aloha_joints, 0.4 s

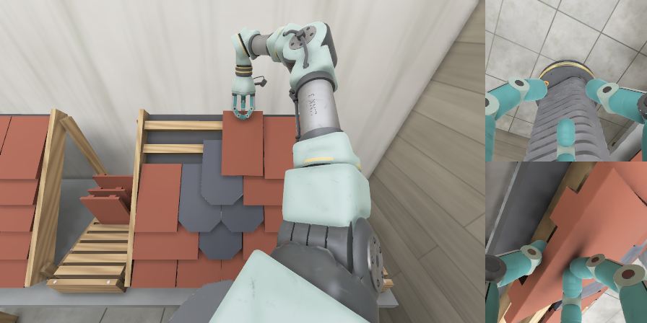R joints -34 128 9 55 -79 104 1, 447 -621 1265, 1 1 -100, -57 82 1, 16, tips 0 -25 150, 4 11 144, -5 10 143. L joints 103 97 -86 116 -134 135 -31, 291 522 1167, 0 0 -100, 100 0 0, 40, tips 0 28 147, 24 -14 147, -24 -14 147. Torso joints 499. Base. Head -56 38. Camera 73 -70 1548, 44 -65 -62, -82 -57 0
[1.798, 1.689, -1.492, 2.017, -2.334, 2.348, -0.534, 0.28, 0.000, 0.028, 0.147, 0.024, -0.014, 0.147, -0.024, -0.014, 0.147, -0.586, 2.239, 0.156, 0.955, -1.378, 1.817, 0.011, 0.11, 0.000, -0.025, 0.150, 0.004, 0.011, 0.144, -0.005, 0.010, 0.143, 0.499, 0.000, 0.000, 0.000, -0.970, 0.662]

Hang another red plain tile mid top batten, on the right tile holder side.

[1.798, 1.688, -1.492, 2.018, -2.334, 2.350, -0.534, 0.29, 0.000, 0.029, 0.147, 0.024, -0.014, 0.147, -0.024, -0.014, 0.147, -0.582, 2.217, 0.164, 1.009, -1.402, 1.702, 0.111, 0.17, 0.000, 0.013, 0.128, -0.022, -0.013, 0.119, 0.020, -0.012, 0.120, 0.499, 0.000, 0.000, 0.000, -0.969, 0.662]
